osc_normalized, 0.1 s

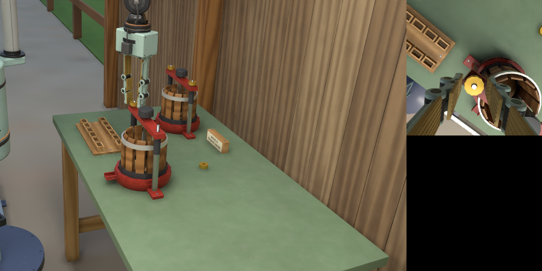R 460 392 258, 0 0 -100, 99 14 0, 43. Base. Camera 1622 -680 832, -56 72 -40, 76 65 9

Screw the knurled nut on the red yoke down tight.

[0.000, 0.000, 0.000, 0.000, 0.000, 0.248, 0.51, 0.000, 0.000, 0.000]
